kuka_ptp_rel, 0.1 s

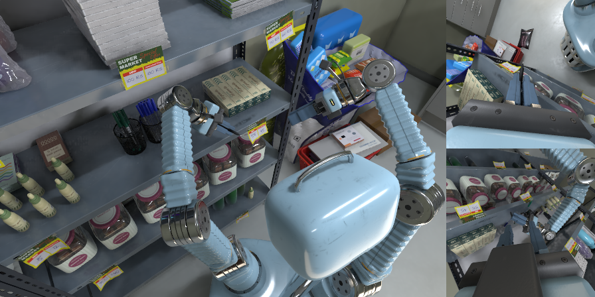R joints -26 16 17 55 27 93 164, 356 53 1079, -17 79 -58, -85 17 49, 36. L joints 29 -14 18 85 26 92 45, 381 247 971, 32 -60 -74, -71 37 -60, 9. Torso joints 255. Camera -208 144 1620, 61 13 -78, 17 -98 -3

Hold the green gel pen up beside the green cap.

R: PTP_REL {A1 0.03, A2 -0.03, A3 -0.01, A4 0.09, A5 0.02, A6 -0.04, A7 -0.05}
L: PTP_REL {A1 0.83, A2 -0.60, A3 0.94, A4 0.98, A5 2.16, A6 0.02, A7 -5.53}
L: GRIP(0.0)
